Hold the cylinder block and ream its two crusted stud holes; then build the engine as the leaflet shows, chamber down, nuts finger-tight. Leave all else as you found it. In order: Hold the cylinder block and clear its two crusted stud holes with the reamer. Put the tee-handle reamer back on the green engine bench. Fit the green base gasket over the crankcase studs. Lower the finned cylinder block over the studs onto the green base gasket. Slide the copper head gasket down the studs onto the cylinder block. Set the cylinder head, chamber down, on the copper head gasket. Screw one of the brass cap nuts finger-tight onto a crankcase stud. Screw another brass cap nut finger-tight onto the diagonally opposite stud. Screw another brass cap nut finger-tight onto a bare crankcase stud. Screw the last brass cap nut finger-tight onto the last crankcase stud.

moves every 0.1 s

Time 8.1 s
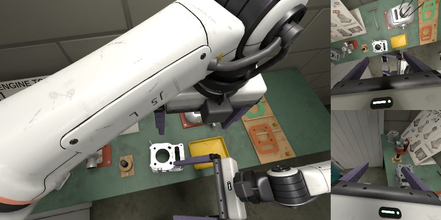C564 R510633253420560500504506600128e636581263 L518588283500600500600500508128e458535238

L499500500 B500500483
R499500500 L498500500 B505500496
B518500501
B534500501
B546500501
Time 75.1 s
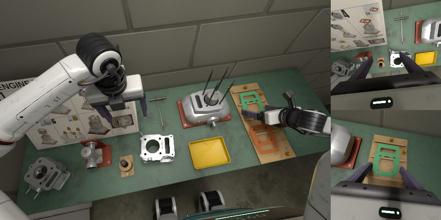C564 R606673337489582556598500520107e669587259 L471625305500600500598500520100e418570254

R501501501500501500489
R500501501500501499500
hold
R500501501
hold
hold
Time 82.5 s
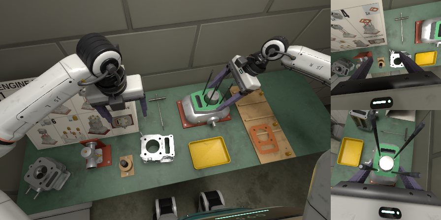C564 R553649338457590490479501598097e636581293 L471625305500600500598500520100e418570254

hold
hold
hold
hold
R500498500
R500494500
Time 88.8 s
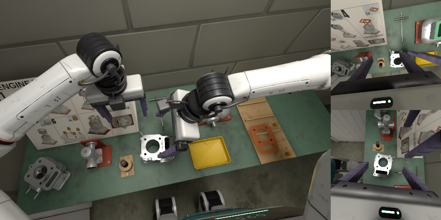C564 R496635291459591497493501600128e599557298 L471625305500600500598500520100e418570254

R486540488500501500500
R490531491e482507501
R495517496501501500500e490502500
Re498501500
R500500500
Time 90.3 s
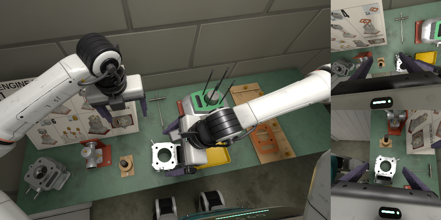C564 R503644280457590497494500600128e601557298 L471625305500600500598500520100e418570254

hold
R500511500
R500522500e492506502
R499526500
R500526500
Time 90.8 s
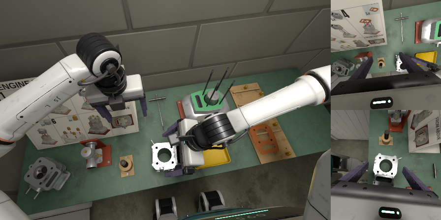C564 R503653280458591497494501600128e598560298 L471625305500600500598500520100e418570254

R500522500
R500516500
R500508500
hold
hold
R501500499501500499460
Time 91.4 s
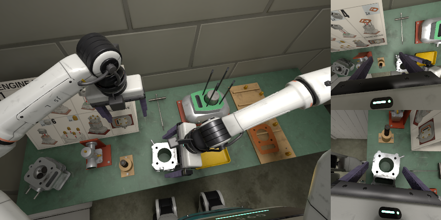C564 R503659280458590497494500600128e596564300 L471625305500600500598500520100e418570254

R501500499501500499460
R500500500500500500460
hold
R500500500500500500460
R500500500500500500490
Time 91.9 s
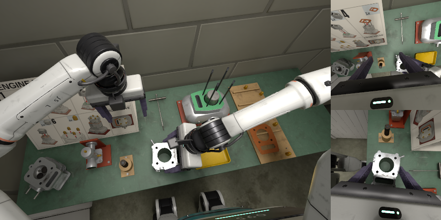C564 R503659280458591497494500600098e596564299 L471625305500600500598500520100e418570254

R500500500500500500490
R500500500500500500490
hold
hold
R500490499
R500479500500502500500
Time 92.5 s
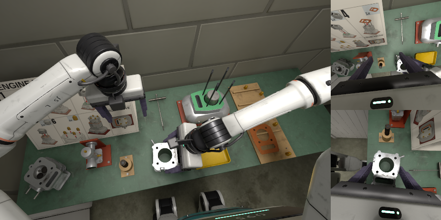C564 R503657280459591497494500600098e596563299 L471625305500600500598500520100e418570254

R499470502501507501500
R501467505501513501500
R503470507500517500500e503474490
R504473508500518500500
R504475507500518501500
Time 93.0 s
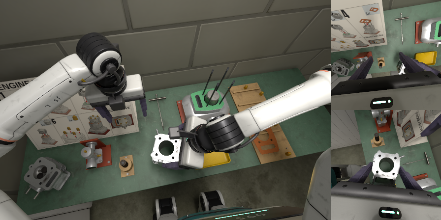C564 R505643283460591509522500598098e598552295 L471625305500600500598500520100e418570254

R504475508500518501500
R505475509500518500500
R505475509501518500500
R505475508501519500500
R506476508500518500500
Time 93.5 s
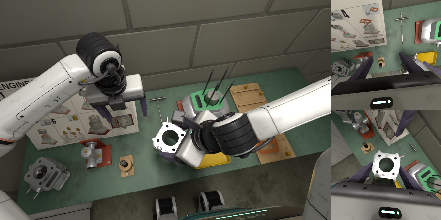C564 R507630287465591523554500584098e598542290 L471625305500600500598500520100e418570254

R506476509500518501500
R506475509500518501500
R506475509501518500500
R506476508501518500500
R506476508501518500500
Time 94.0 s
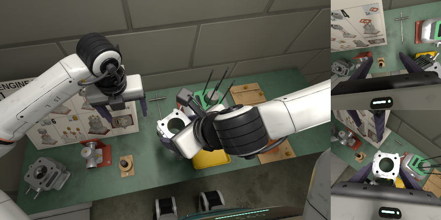C564 R511618292475591533580500560098e598534284 L471625305500600500598500520100e418570254

R507476509500518500500e497485486
R507476509500518500500e498486486
R508476509501518501500e498487487
R508476508501518501500e497488488
R508476509500518500500e496489489
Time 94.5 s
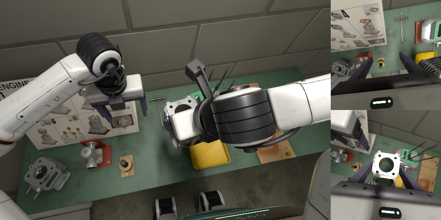C564 R515606297488591540596500529098e596527277 L471625305500600500598500520100e418570254

R507476509500518500500e495491489
R508477510501518500500e495492489
R509477510501518500500e495492489
R510478511501518500500e495493491
R510479512501518500500e495494492
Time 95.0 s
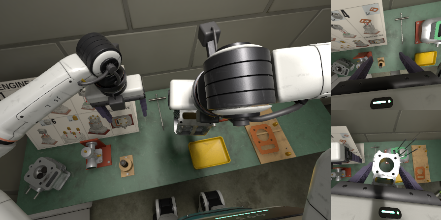C564 R520595303503591541600500495098e593523272 L471625305500600500598500520100e418570254

R511480513501518500500e494495493
R511481514501518500500e494496494
R513484515500518500500e495498495
R514489516500518500500e495500498
R514493517501518500500e495501500
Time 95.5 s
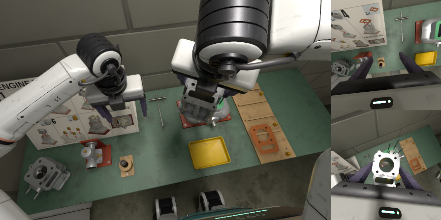C564 R527588311516591538592500461098e590522270 L471625305500600500598500520100e418570254

R514496518501518500500e494502501
R515496518501518500500e494503502
R515495518501518500500e493503503
R515494518501518500500e492504504
R514493517500518500500e492505504
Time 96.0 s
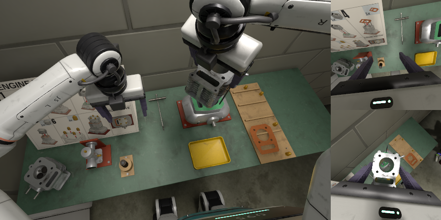C564 R535587321528591530573500432098e586524272 L471625305500600500598500520100e418570254

R514493517500518500500e491506505
R514492517501518499500e490506505
R514492516501517499500e490508505
R513492516500517500500e490509506
R513494516500518500500e489512508
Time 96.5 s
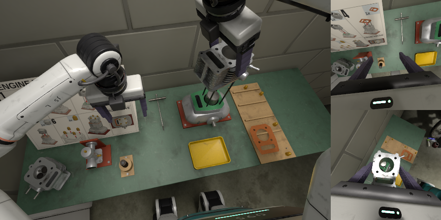C564 R543585331537591518546499411098e581528276 L471625305500600500598500520100e418570254

R513498517501518500500e489513509
R512504515501518499500e489515508
R508511509501515499500
R503518504501510500500
R501519500500505500500
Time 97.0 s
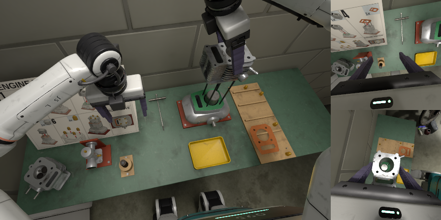C564 R548592336541591509520500402098e577535281 L471625305500600500598500520100e418570254

R500514499
R500506499
hold
R500497499
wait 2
R499498499
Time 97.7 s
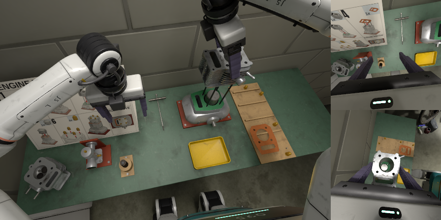C564 R548595336541591508520500402098e578536282 L471625305500600500598500520100e418570254

R499500499501500499500
R499501499
R500502499
R500502499
R500502499
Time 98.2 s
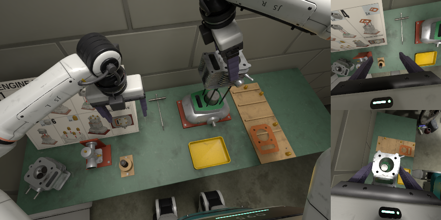C564 R548597336541591509520500402098e578537283 L471625305500600500598500520100e418570254

R499502499
R499503499
R499503500
R499502500
hold
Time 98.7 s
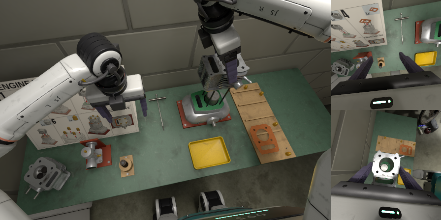C564 R548600336542591508520500402098e578537283 L471625305500600500598500520100e418570254

hold
hold
R499511499
R499525499
R499532500
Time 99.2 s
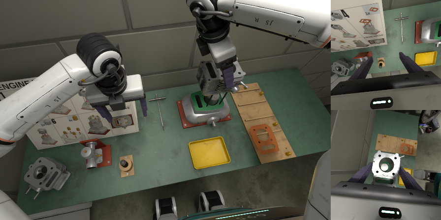C564 R548608336542590509520500402098e579538284 L471625305500600500598500520100e418570254

R499531500
R499530499
R499529499e505513510
R499523499
R499517500
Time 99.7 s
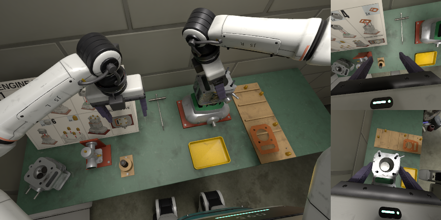C564 R548624336542591509520500402098e580545289 L471625306500600500598500520100e418570254

R500513500
R499512499
R499509499
R499506499
R499502499
